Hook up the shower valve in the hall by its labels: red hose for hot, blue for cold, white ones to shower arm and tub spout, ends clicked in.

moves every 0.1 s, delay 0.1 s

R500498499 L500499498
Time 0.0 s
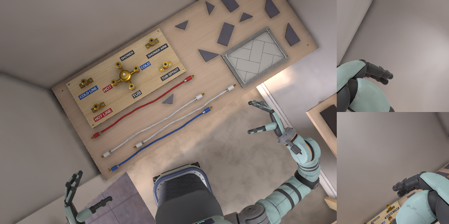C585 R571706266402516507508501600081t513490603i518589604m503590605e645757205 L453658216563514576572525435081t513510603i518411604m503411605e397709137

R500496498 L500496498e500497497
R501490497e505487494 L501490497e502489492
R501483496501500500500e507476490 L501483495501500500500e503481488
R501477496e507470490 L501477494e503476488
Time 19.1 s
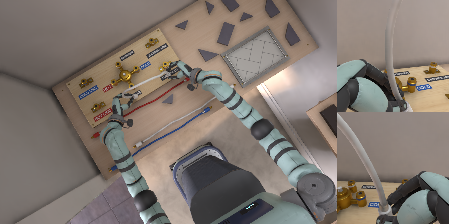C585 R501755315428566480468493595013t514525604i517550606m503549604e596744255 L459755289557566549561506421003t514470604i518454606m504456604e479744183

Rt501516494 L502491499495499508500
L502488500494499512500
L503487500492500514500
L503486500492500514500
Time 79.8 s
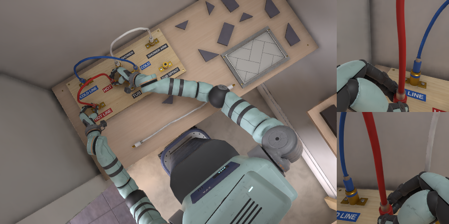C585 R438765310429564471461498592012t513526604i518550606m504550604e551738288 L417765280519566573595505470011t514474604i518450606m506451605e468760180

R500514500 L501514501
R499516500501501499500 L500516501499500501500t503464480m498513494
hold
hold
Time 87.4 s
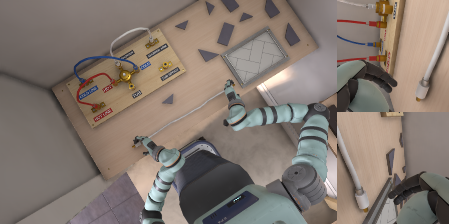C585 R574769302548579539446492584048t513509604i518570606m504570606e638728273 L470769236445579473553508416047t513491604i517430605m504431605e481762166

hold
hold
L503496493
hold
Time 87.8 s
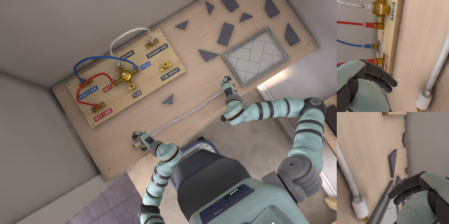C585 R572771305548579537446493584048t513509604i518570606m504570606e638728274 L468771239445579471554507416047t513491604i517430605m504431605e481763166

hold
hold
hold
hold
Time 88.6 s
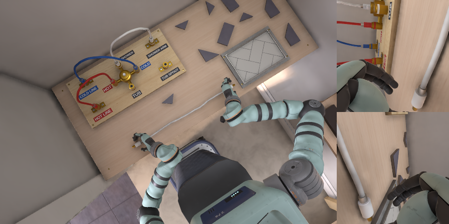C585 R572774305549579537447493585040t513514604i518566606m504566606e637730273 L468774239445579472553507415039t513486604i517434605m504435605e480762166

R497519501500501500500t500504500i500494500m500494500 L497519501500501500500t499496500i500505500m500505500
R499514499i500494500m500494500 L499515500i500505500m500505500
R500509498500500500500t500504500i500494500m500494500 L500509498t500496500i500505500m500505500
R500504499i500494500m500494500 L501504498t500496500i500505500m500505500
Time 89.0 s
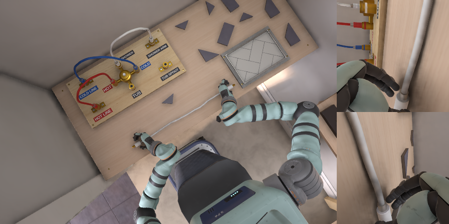C585 R571783306550579536449493586028t513518604i518559606m504558606e634734272 L467783240444579473552507415029t512482604i517440605m504441605e477761163

R500501499t499504500i500494500m500494500 L500501499i500506500m500505500
Rt500504500i500493499m500494499 Lt500496500m500505500
Rt500504500i500492499m500494499 Lt500496500i501507499m500505500
Rt500504500i500491499m500495500 Lt500496500i501508499m500505500
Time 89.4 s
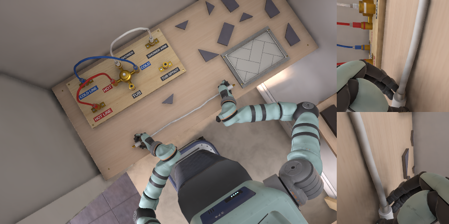C585 R570783306550579537449492585021t513521604i517557606m504552605e634734272 L467783240444579473552507415022t513479604i517443606m504446605e477761163

Rt500502500m500495500 Lt500496500m500505500
Rt500499500i501492499m500501500 Lt500501500m499500500
R501500498499500500500i501491499 Li500507500
R498497497498500502500 L501497500501500497500i500507500e497499501
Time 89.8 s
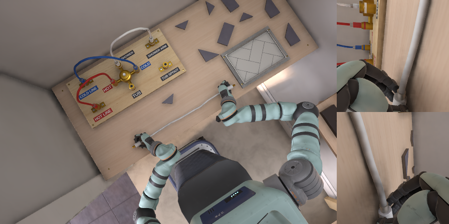C585 R570782306550579537449492585017t513521605i517552606m504550606e634734272 L467783240444579473552508415017t513477605i518446606m503448606e477761164

R494492497496500505500i500491499e500494504 L501492502503500495500i500508499e498499502
R489485499495500509500t500506499i500496499m500498500e500490507 L501485507506499491500t500498500i500504499m500501500e500499504
R484479501494500512500t501513498i499495498m500496499 L501479511508499488500t501490498i500505498m501503499
R480478502492500514500i499497498m500497499 L500478514509499487500t502483496i500508497m501505498
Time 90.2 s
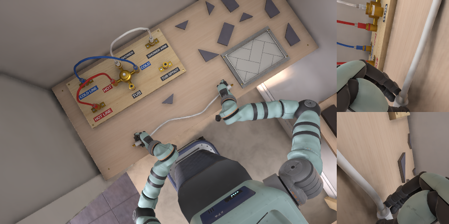C585 R567779306541585532449492586016t512520605i518547606m504550605e634732273 L468779243453586478553508416017t512479605i518451606m503448606e476761164

R478479505492501515500t502512497i499495497 L498479517510499487500t502480494i499511495m501506497
R476479507492501515500t502512497i499492497m500497499 L497480520510499486500t502483495i499512495m500505498
R473479509492500515500t503513496i499490496m500496498 L495480521509499486500t502483495i499513495m500505498
R471480510493500515500t503514496i499489496m500495498 L494480524510499487500e493492517
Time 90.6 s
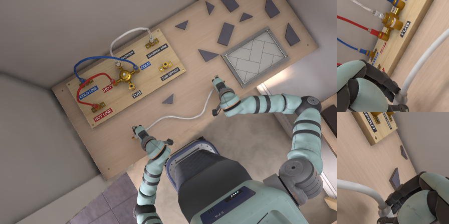C585 R556770308521596520452493587014t512523605i517549606m504550605e633728276 L467770252473596491556508418013t513476604i518451606m504450605e477760169

R470481512493501515500t503516495i500488495m500494497 L494481526510499487500e491490517
R469481513492500515500 L494482527510499486500e493490517
R469482513492500515500 L493482528510499486500
R468483514493501515500 L493483529510499487500
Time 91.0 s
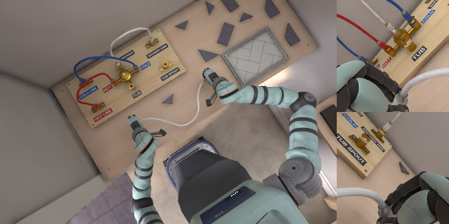C585 R539762314496600506454493589013t512523604i519548605m503550605e626726281 L464762266496600507560508420013t512476604i518451606m504450605e473755179

R467484515493501516500 L493484529510499487500
R468486515493500516500 L492486529510499486500
R468488514493500515500 L492488529510499486500
R468490514493501515500 L492489529511499487500
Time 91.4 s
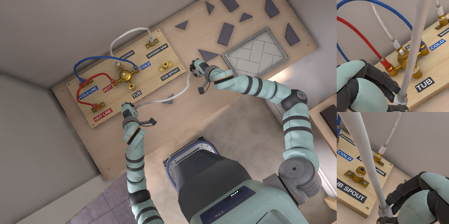C585 R526757320476597495456493590013t513523604i519548605m503550605e619727282 L462757279514597519562506422013t512476604i519451606m504450605e472751185

R469492514493501515500 L492491528511499487500
R471494514493500515500 L493494526510499487500
R472496512493500515500 L494497524510499487500t504482494
R474498511493501515500 L495500523510499486500e492490506
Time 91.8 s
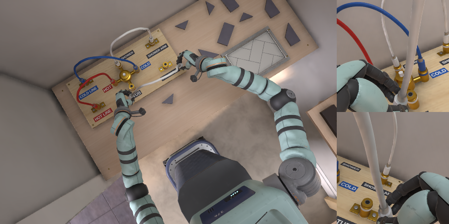C585 R511754326455588484458495591013t513523604i519548605m503549605e610728283 L459754292533588534564505424013t512476604i519451606m504450605e470746191

R477502509493501515500 L495502521510499486500e489490504
R480505507493501515500 L495504517510498487500e494494504
R482506506493501514500 L496506513509498488500
R488505504495501510500 L498505509507499491500
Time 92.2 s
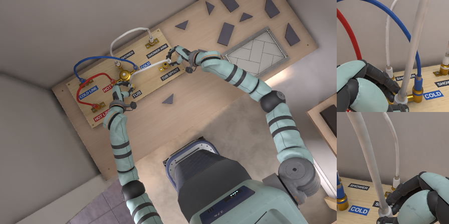C585 R500755330436573475460497592013t513523604i519548605m503549605e602731282 L458755302549573547567502426013t513476604i519451606m504450605e467743193

R493503501497501507500 L499503505505499494500
R498501500 L500501501
R500499499
hold
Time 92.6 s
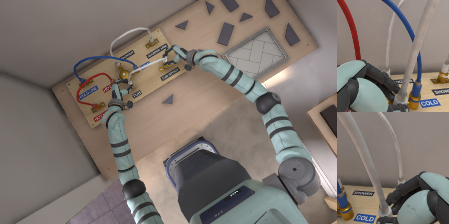C585 R497756332430566472461497592013t513523604i519548605m503549605e598733280 L457756304554566551568502426013t513476604i519451606m504450605e468743194

hold
Rt503517495
hold
R501499498 L501498499
R501498497 L502498498
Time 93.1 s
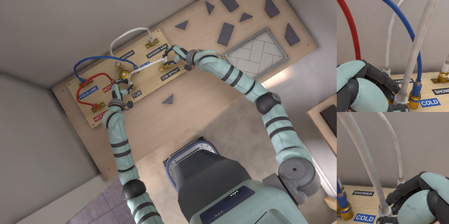C585 R497756332430566472461497592013t513523604i519548605m503549605e598733280 L457756304554567551568502426013t513476604i519451606m504450605e468743194

hold
hold
L500498499
hold
R500501500498499500500 L500500499500500498500
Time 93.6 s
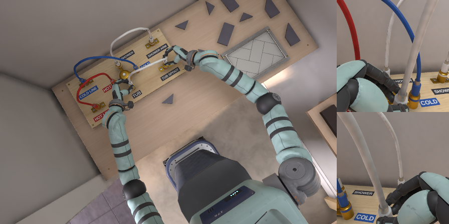C585 R497756331430566472461497592013t513523604i519548605m503549605e598734280 L457756304554567551568502426013t513476604i519451606m504450605e468743194

R500505501495499500500 L498504499501500496500
R500507501494500500500 L497507499501500495500
R500509500494501500500 L497509499500500494500
R500510500495500500500 L498510499500500496500
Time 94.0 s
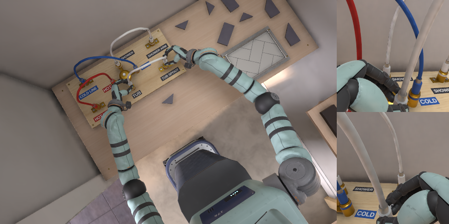C585 R497759332430564467461504592013t513523604i519548605m503549605e597733280 L457759304558563552568498426013t513476604i519451606m504450605e468743194

R500509499 L500508499
R500506499 L501506498e497497500
R501504499 L500504498e497497500
Rm501497499 L500503499
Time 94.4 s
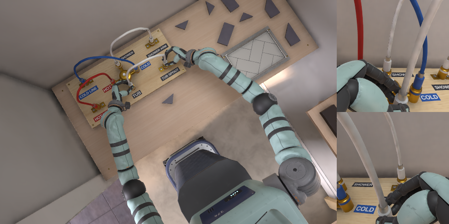C585 R497763332430563465460507591013t514523604i519548605m503549604e595733279 L456763304560561552568497426012t514476604i519451606m504451605e467743193

R500502498
hold
hold
hold
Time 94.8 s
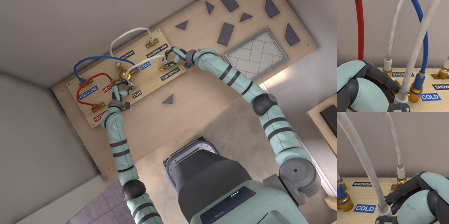C585 R497763332430563465460507592013t515523604i519548606m504549604e594734279 L456763304560561552568497426012t515476604i519450606m504451604e467743194

hold
R500501499
hold
hold
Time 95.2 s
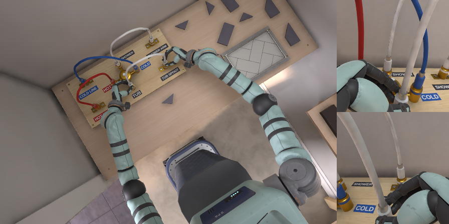C585 R497763332430563465460507592013t515523604i519548606m504549604e594734279 L456763304560561552568497426012t515476604i519450606m504451604e467743194

hold
R500501498t501521492i497485494m500496498 L501501498t500479492i498517493
Rt502532485i497478489m500492496 Lt502468485i497524488m500509496
R500502498t503537480i498474486m500489495 L501502498t503463480i497528485m500511495
R501503497 Lt504463480m500512495
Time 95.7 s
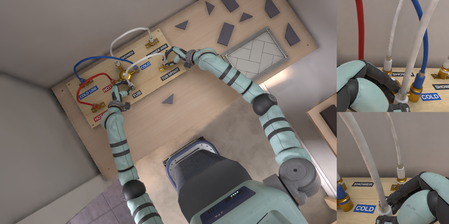C585 R497763332430563465460507592012t514524604i517549606m504549604e594734279 L456763304560561552568497426012t514475604i519450606m504451604e467743194

R501503497 L501503498
R500505498501500499500i499473485 L501505498500500501500i497529484
R500508498502500500500 L502508498501500501500
R500509497503500501500 L502510499502500502500m502513494
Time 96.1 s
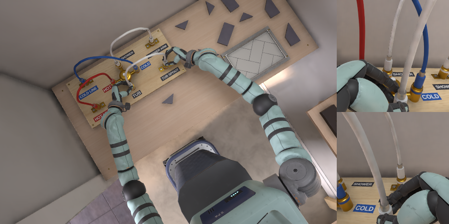C585 R497764332430563466460506592012t514526604i517549606m504550605e595734279 L456763304559561553568498426011t514474604i518450606m502451605e468743193

R501511497503500501500 L502511499502501503500
R500514498503500500500 L502514499502501503500
R500516498502500499500 L502515499501500502500
R500517499501500499500 L502516500
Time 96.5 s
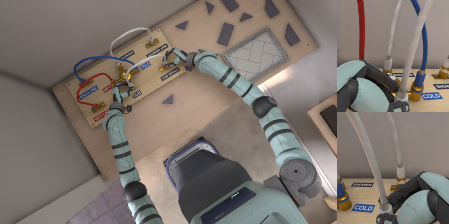C585 R497765332428563469461500592011t516526604i518550606m504550605e595736278 L456765303557560556567504426011t516474604i519450606m502451605e468744192

L501515501
hold
hold
hold
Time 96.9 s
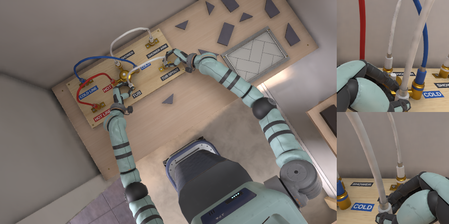C585 R497767332428562470461498592011t517526603i518550606m505550605e594737277 L456767303557560556568505426010t518473603i519449606m502451605e469745192

hold
R499508500497500497500 L501507501497500499500
R499505500495500496500 L501503501495500497500
R499501500495500497500 L501500501495500497500
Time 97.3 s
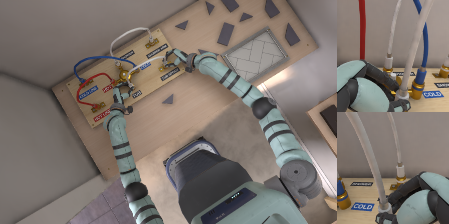C585 R497767332428563470461500592011t517526603i518550606m505550605e594736277 L456767303557560556568504427011t518473603i519449606m502451605e469745192

R500498499496500498500 L501498501496501497500
R500497499497500498500 L501497500497501498500i497529485m502513493
R500497499 L501496500498500499500
hold
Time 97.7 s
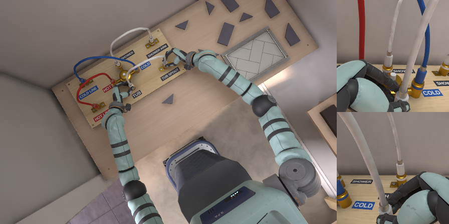C585 R497766332430563466461506592012t515525604i517549606m504550605e594735279 L456766304560561552567498426011t516474604i519450606m502451606e468744193

R501497499499500500500
hold
Rt505535481i499473486m500487494
Rt504528488i499479491m500490496 Lt503472487i498522490m502510495
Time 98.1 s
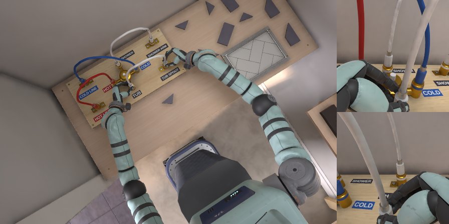C585 R497766332431563466461507592012t514525604i517549606m504550605e595735279 L456766304560561552567497426011t515474604i518450606m501451605e468744193

Rt501510498i500493498m500497499 L501497498t501490497i499508497m501503498
R502496499t500499500i499501500m500501500 L500496498t500501500i500499500m500499500
R503495499i499502500m500502500 L499495497t500501500i499499500m500498500
R504494499t500499499i499502500m500502500 L498494496t500501500i500498500
R504494500t500499499i500502499m500503500 L498495495t500501499i500498499m500497500
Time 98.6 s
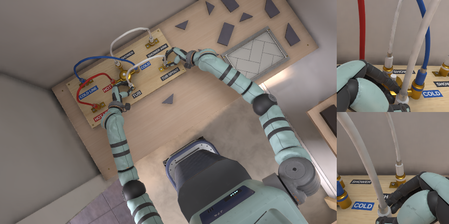C585 R498765332430563465461507592017t514522604i517552606m504551605e595735279 L456765303560561552567497426015t515476604i518447607m501450605e468744193

R504495500t500496500i500506499m500506500 L498495495t500505500i500494499m500493500
R507493498t499491501i500513499m500511500 L498493492t499509500i499488498m501489500
R512490494t499487501i500516500m500515500 L499490487t499514501i500485499m501485500
R518484488t499483500i500518500m499518500e525498502 L502484479t499516501i500484500m502483500
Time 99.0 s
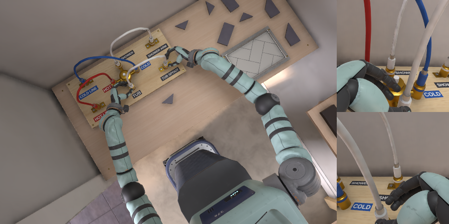C585 R500763332430563465461507592029t513518604i517560605m504559605e597734279 L455763301560561552567497426028t514482604i518440605m501442605e467744191

R523479482i500513500m499514500 L506479472t499514500i500487500m502485500
R524475478t500492500 L509475468t499508500
R524473476 L511473467
R523473474 L512473468i500499500
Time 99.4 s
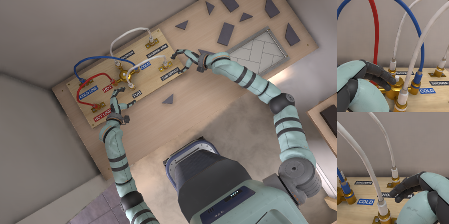C585 R510753325430563466461507592059t513503604i517575605m503575605e611733280 L458753289559561552568497427059t513496605i518425605m503425605e465749181

R520474473 L513475470
R516482476 L513483474
R513491481 L511491480500501499500
R508498488 L507498488
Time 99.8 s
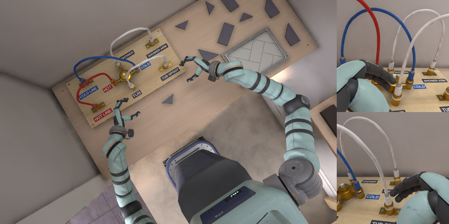C585 R518745314430563466461507592060t513503604i517576605m503575605e624731278 L463745277559561552568497427060t513497605i518424605m503424605e464752172

R503503494 L503503494
R501503497 L501502498
hold
L501499499
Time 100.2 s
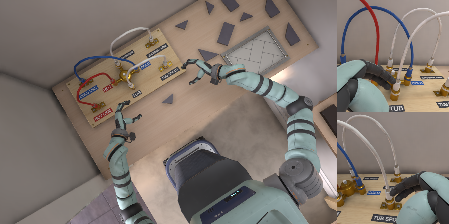C585 R520746312430563465461507592060t513503604i517576605m503575605e627732277 L465746275560561552567497426060t513497605i518424605m503424605e464753169

hold
hold
hold
hold
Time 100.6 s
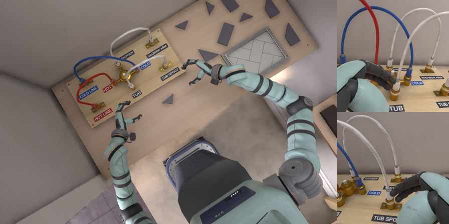C585 R520746312430563465461507592060t513503604i517576605m503575605e627731277 L465746275560561552567497426060t513497605i518424605m503424605e464753169

hold
hold
hold
hold
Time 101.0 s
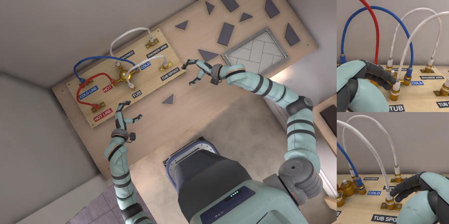C585 R520746312430563465461507592060t513503604i517576605m503575605e627731277 L465746275560561552567497426060t513497605i518424605m503424605e464753169

done
